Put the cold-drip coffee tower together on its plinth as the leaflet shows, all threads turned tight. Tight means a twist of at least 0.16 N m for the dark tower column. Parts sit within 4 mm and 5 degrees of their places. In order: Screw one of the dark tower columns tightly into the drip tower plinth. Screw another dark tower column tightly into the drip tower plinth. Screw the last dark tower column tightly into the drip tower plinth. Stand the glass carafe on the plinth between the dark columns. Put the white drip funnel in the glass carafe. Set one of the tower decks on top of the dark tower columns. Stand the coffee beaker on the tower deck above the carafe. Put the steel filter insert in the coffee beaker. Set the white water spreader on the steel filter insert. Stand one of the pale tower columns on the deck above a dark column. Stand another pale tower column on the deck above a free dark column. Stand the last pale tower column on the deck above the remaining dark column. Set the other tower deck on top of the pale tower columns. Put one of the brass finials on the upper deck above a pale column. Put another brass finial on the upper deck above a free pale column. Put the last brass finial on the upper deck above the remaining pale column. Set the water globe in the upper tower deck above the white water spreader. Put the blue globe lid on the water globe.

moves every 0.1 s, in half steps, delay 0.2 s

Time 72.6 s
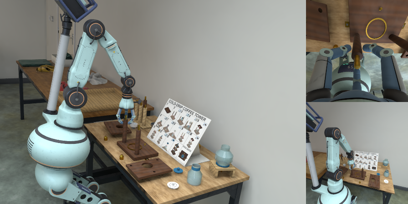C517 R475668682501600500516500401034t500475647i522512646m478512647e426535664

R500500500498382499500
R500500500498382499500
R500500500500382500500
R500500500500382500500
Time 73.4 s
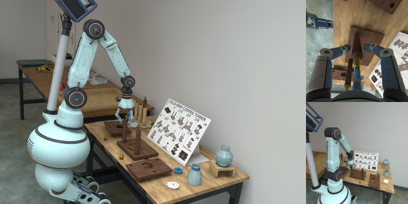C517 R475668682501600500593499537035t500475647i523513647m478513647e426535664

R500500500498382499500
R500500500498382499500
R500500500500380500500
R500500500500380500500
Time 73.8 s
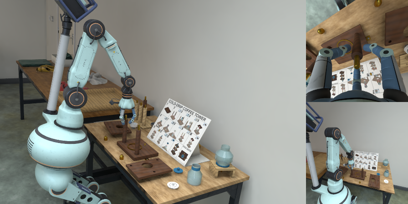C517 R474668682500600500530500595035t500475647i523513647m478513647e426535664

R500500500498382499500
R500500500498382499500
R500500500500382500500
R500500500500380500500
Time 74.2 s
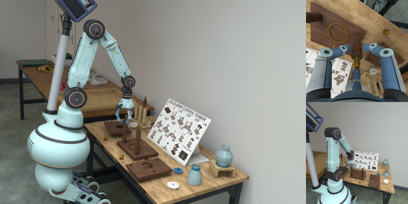C517 R475668682500600500453500588035t500475647i523513647m478513647e426535664

R500500500498382499500
R500500500498390499500
R500500500500430500500
R500500500500476500500
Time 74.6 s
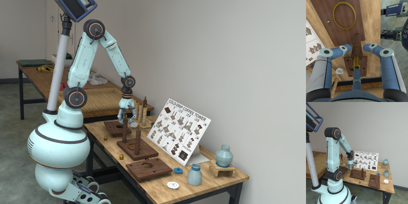C517 R475668682500600500400500509035t500475647i523513647m478513647e426535664

hold
hold
R500500500500498500500t500511500i489494500m510494500
Rt500509497i489494496m511494496
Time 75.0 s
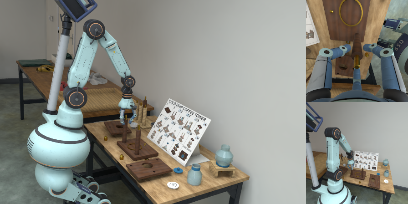C517 R475668682500600500401500489035t500475647i523513647m478513647e426535664

Rt500504500i496498500m504498500
R500500500500510500500t500506497i492496496m508496496
R500498500500552500500t500520491i476487486m523487486
R500500500502596501500t500531481i464479471m536479471
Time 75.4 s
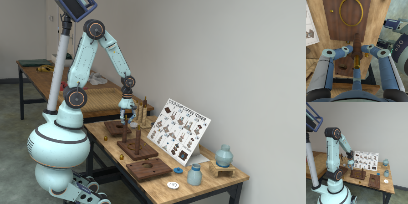C517 R475668682500600500401500489024t500480647i518510647m483510647e427535665

R500500500502616501500t500533478i461478465m538477465
R500498500500620500500
R500498500500620500500i461479466m537477466
R500498500500620500500
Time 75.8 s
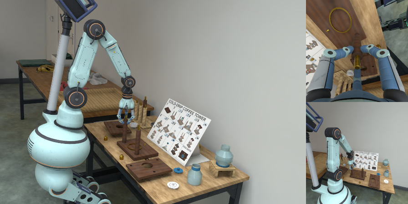C517 R475669682500600500417500555020t500483646i516508646m485510646e427535665

R500498500502618501500
R499498502502620501500
R499498502500620500500
R499498502500622500500
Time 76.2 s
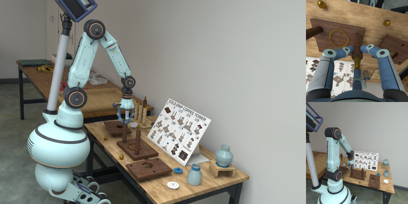C517 R475669682500600500491500600020t500483646i516508646m485510646e427535665

R500498500500618500500
R500498500502620501500
R499498502503620499500
R500498500501618498500
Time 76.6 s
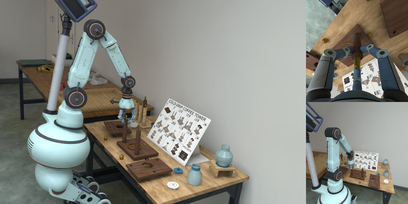C517 R475669682500600500573500569020t500483646i516508646m485510646e427535665

R502498501500618500500t500531479i461480466m537476466
R502498501502622501500
R500498500502620501500
R500498500502620501500
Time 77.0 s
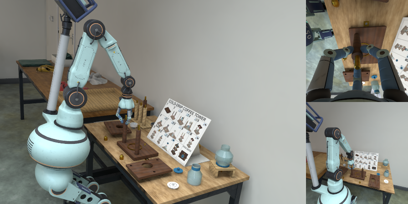C517 R474669682500600500599500486020t500483646i516509646m485510646e427535665

R500498500500620500500
R500498500500618500500
R500498500500620500500
R500498500503620499500
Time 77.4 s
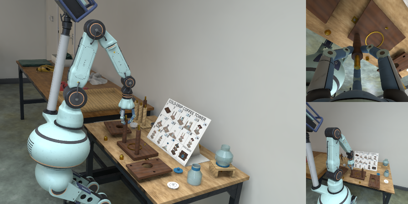C517 R474669682500600500551500414020t500483646i516509646m485510646e427535665

R500498500503618499500
R500498500500620500500
R500498500500620500500
R500498500500612500500m536475466
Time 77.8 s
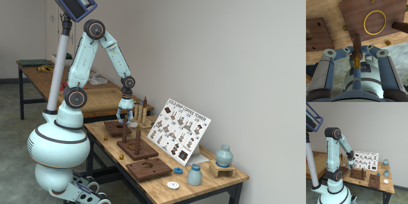C517 R475669682500600500464500407020t500483646i516509646m485510646e427535665

R500498500500568500500
R500498500500524500500
hold
hold
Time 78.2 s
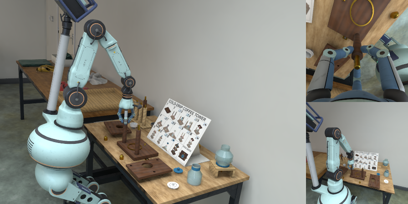C517 R475669682500600500415500447020t500483646i516509646m485509646e427535665

hold
hold
R498496499
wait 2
R500496500500498500500t500517491i477489486m521485486
R500496500500496500500t500501500i499500500m501500500
R500496500500494500500t500498500i502501500m498501500
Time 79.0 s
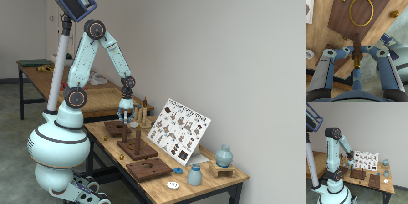C517 R475669682500600500415500447020t500483646i516509646m484509646e427535665

R500498500501488498500t500496500i503502500m497502500
R500498500500452500500t500495499i505503499m496503499
R500498500500414500500t500494500i505503500m495503500
R500500500500396500500t500497500i503502500m497502500
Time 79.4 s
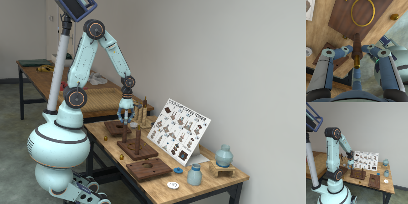C517 R475668682500600500421500439027t500479646i518511647m481511647e427535665

R498500499500392500500
R500500500498392499500
R500500500498392499500
R500500500500392500500
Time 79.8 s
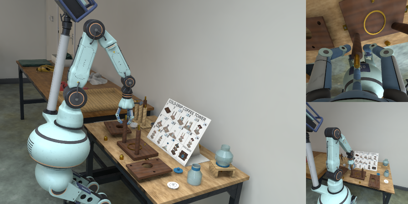C517 R475668682500600500476500403035t500475646i522513646m478513646e426535664

R500500500500394500500
R500500500500392500500
R500500500500392500500
R500500500498392499500
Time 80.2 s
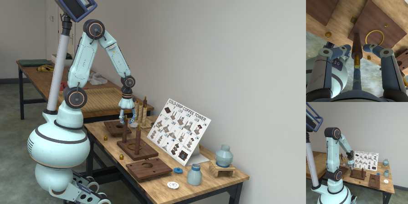C517 R475668682500600500554500416035t500475646i522513646m478513646e426535664

R500500500498394499500
R500500500500392500500
R500500500500392500500
R500500500498392499500
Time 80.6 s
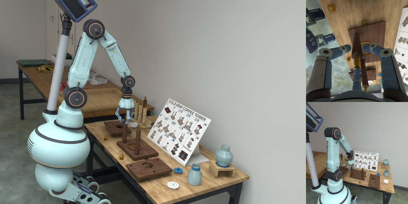C517 R474668682500600500600500492035t500475646i522513646m478513646e426535664

R500500500498398499500
R500500500500438500500
hold
hold
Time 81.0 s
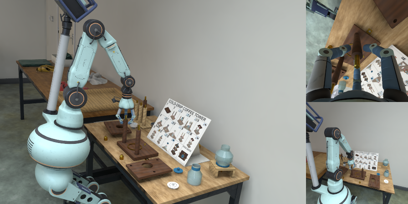C517 R474668682500600500579499562035t500475646i522513646m478513646e426535664

R500500500500500500500
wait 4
R500502500
hold
hold
hold
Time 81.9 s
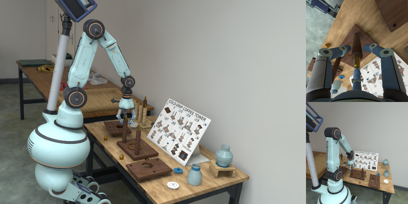C517 R474668682500600501576499565035t500475646i522513646m478513646e426535664

R500500500500498500500t500510500i490494500m510494500
R500500500500496500500
Rt500503501i498499500m502498500
R500500500500510500500t500508496i488493493m512493493
R500502500500550500500t500520487i474485480m527484480
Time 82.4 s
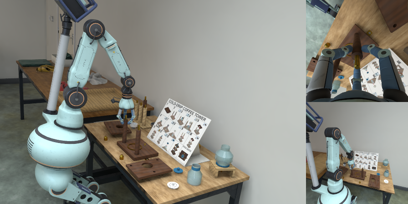C517 R474668682500600501575499566024t500481647i517510647m483510647e426535664

R500502500500590500500t500530479i463479467m537478467
R500500500500608500500t500530480
R500498500502614501500t500529481
R500498500502612501500
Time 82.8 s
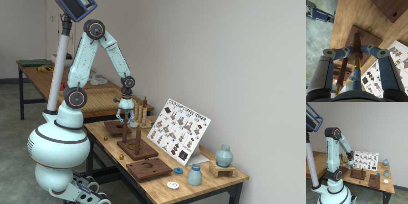C517 R475669682500600500589499545021t500482645i516509646m484509646e427535665

R500498500502612501500
R500498500502612501500
R500498500500614500500
R500498500500612500500
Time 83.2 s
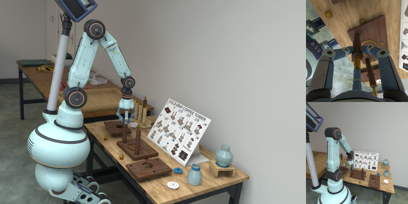C517 R474669682500600500593500463020t500483645i516509645m485509645e427535665

R500498500502604501500
R502496501500566500500i461484469m531476471
R504496500500526500500i459487469m528473472
R504496500i457489468m526472472
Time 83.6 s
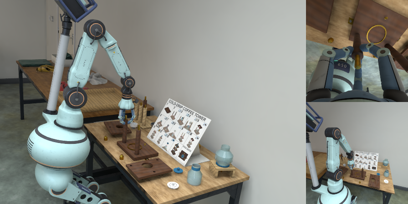C517 R474669682500600500535500406020t500483645i519505645m488512645e427535665

hold
R504496500500504500500i457490468m526471472
R504496500500518500500
R504496500501532498500t501529481i456491468m525469472
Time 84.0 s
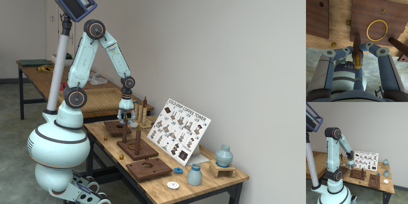C517 R474669682500600500515500401020t500483645i520503645m490513644e427535665

R504496500501526498500
Rt501529481i456492468m525468471
hold
Rt501529481i455493468m525467471
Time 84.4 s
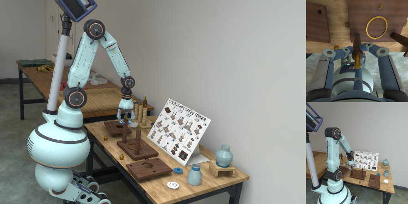C517 R474669682500600501501501400020t500483645i519504645m490513645e427535665

R503498499500504500500
R503498499500520500500t501529481i455494468m525466470
R503496499500534500500t501529481m524465470
R501498498500528500500t502529481i455496468m525464469
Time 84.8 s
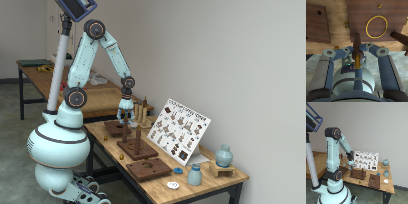C517 R474669682500600500497500400020t500483645i519503645m489513645e427535665

Rt502529480m525463468
Rt502529480i456498469m524462468
Rt502529481m523461468
Rt501523486i462497476m522467475
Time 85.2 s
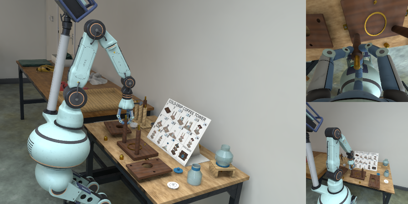C517 R475669682500600500483500401020t500482645i517503645m489514645e427535665

Rt500508496i488497495m510489494
R500496500t500499500i501500500m499501500
Rt500497500i502502500m497502500
R500498500t500496500i503504500m495502500
Rt500493500i505507500m491501500
Rt500494501i504509501m490499501
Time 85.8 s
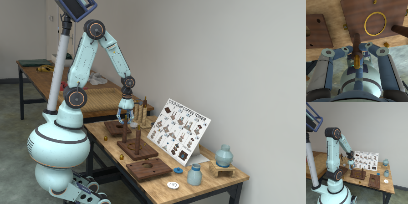C517 R475669682500600500482500402025t500480645i520503645m488516645e427535665

Ri502507501m492498501
Rt500499501i500505501m496498501
Rm498498501
hold
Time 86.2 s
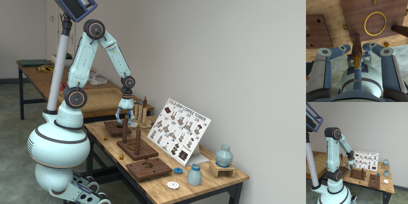C517 R474669682500600500481500402037t500473646i524511646m478516646e427535664

hold
hold
R500476500t500495500i504502500m496502500
R500452500
R498438499t500496500m497502500
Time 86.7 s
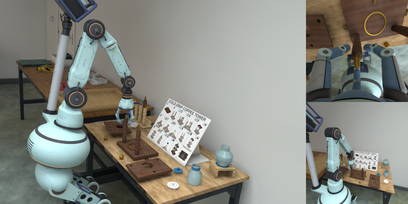C517 R474668682500600500481500402038t500473646i523513646m476514647e427535664

R499438502500498500500
R505460519499490502500
R510486541499476502500
R520504574500454500500
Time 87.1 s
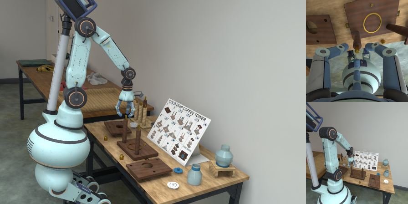C517 R475655683501600501483501401047t500468646i527515646m473516647e416533660

R525516600500434500500
R526524611500416500500
R528528617500402500500
R528530617500396500500
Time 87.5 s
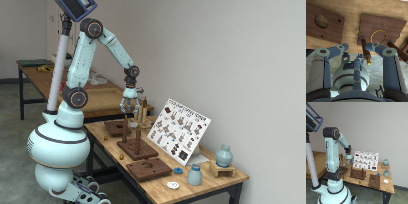C517 R478656697500600500515500401047t500468646i527515646m473516647e423534664

R526532616502398501500
R527534614503410499500
R526536607503426499500
R521534583502446501500
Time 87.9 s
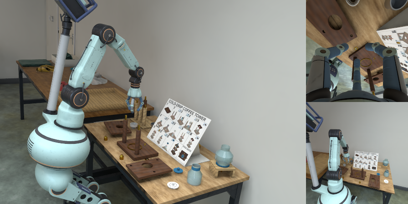C517 R484663725500600499583500444047t500468646i527515646m473516647e437541678

R514530554502468501500
R506518527503484499500
hold
hold
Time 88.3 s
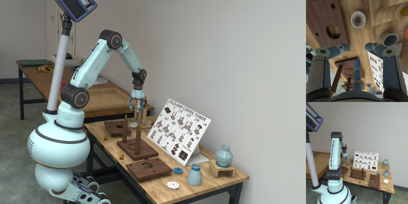C517 R487669740499600499597500474047t500468646i527515646m473516647e445550690

hold
hold
R502490501e500490500
R502472501e500474500
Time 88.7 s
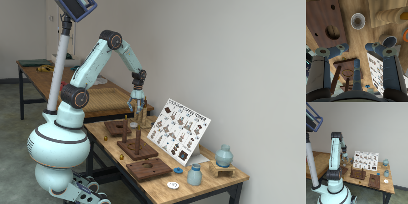C517 R488670741500600500597500477047t500468646i527515646m473516647e446550691

R502456501e498460499
R502450501e497454497
R500450500e496454498
R500458500e500456500
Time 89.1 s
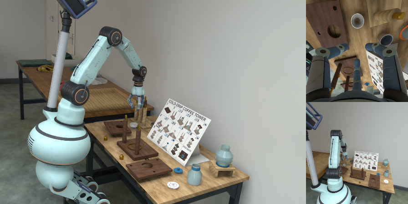C517 R488664741500600500597500477047t500468646i527515646m473516647e445545691

R498472499e506460507
R498490499e506476507
hold
hold
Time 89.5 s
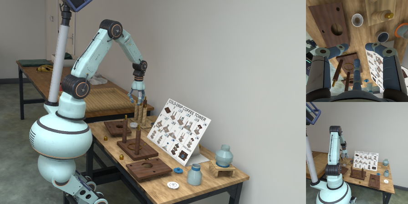C517 R488655741500600500597500477047t500468646i527515646m473516647e445535691

hold
hold
R507500520500490500500
R512500544500476500500
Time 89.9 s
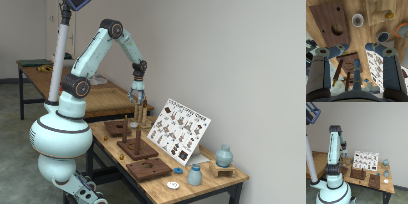C517 R488655741500600500597500477047t500468646i527515646m473516647e446535691

R518500575500454500500
R524500597500434500500
R526500611500416500500
R526500616500404500500
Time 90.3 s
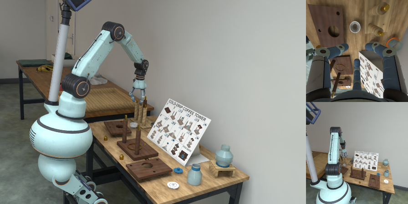C517 R490655753500600500600500502047t500468646i527515646m473516647e448538696

R526500616501398498500
R527500614501400498500
R528500612501410498500
R526500607503422499500
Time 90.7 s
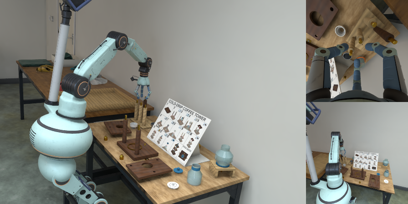C517 R496655778500600499574501567047t500468646i527515646m473516647e452553711

R520500585503446499500
R515498556501468498500
R508498527501484498500
hold
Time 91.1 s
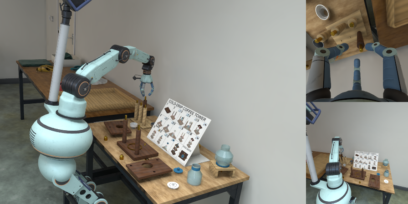C517 R500655799500600499532501595047t500468646i527515646m473516647e455574725

R502498501
hold
hold
R500510500
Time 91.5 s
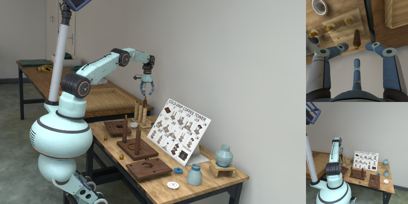C517 R501655801500600499528501596047t500468646i527515646m473516647e456580727

R501522498502502501500
R501534498
R502540501
R500544500
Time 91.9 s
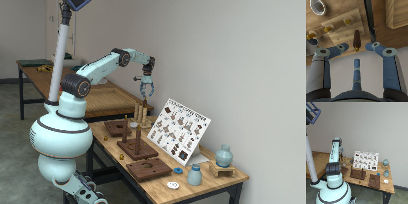C517 R501658801500600500528500596047t500468646i527515646m473516647e456580727

R500542500
R500540500
R502536501
R502520501
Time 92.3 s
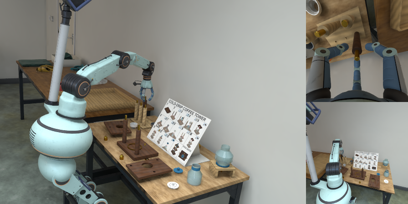C517 R501668801500600500529500596047t500468646i527515646m473516647e457583728

hold
hold
Rt500506500i495497500m506497500
Rt500512500i490494500m511494500
Ri490494500m511493500
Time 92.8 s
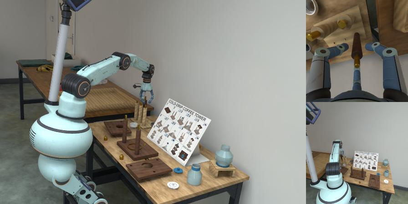C517 R501671801500600500529500596047t500468646i527515646m473516647e457586729

Rt500512500i489494500m510494499
Rt500504499i494497498m506496497
Rt500514493i481490489m519489488
Rt500525484i469482475m532481475
